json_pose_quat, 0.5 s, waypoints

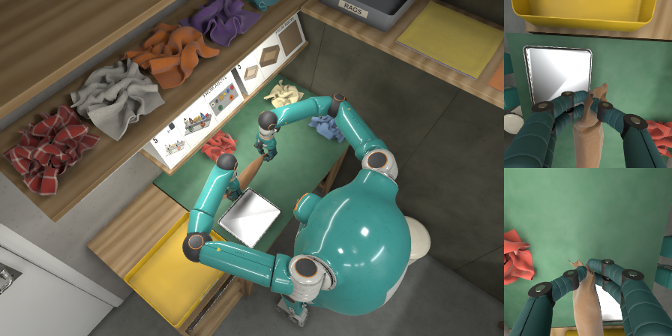R 453 -158 153, 0 0 -100, -100 0 0, 0, tips 0 -9 143, 12 7 145, -12 9 145. L 453 76 154, 0 0 -100, 100 -1 0, 1, tips 0 10 144, 12 -8 145, -12 -9 146. Base. Camera 12 531 1422, 30 -41 -86, -79 -61 1
{"right": {"position": [0.453, -0.158, 0.153], "rotation": [0.000, -0.707, 0.708, 0.003], "gripper": 0.000, "thumb": [0.000, -0.009, 0.143], "index": [0.012, 0.007, 0.145], "middle": [-0.012, 0.009, 0.145]}, "left": {"position": [0.453, 0.076, 0.154], "rotation": [0.000, 0.709, 0.705, -0.002], "gripper": 0.001, "thumb": [0.000, 0.010, 0.144], "index": [0.012, -0.008, 0.145], "middle": [-0.012, -0.009, 0.146]}, "base": [0.000, 0.000, 0.000]}

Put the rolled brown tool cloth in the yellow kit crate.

{"right": {"position": [0.453, -0.158, 0.154], "rotation": [0.001, -0.707, 0.707, 0.002], "thumb": [0.000, 0.009, 0.134], "index": [0.012, -0.005, 0.139], "middle": [-0.012, -0.006, 0.139]}, "left": {"gripper": 0.000, "thumb": [0.000, -0.010, 0.133], "index": [0.012, 0.006, 0.138], "middle": [-0.012, 0.007, 0.138]}, "base": [0.000, 0.009, 0.000]}
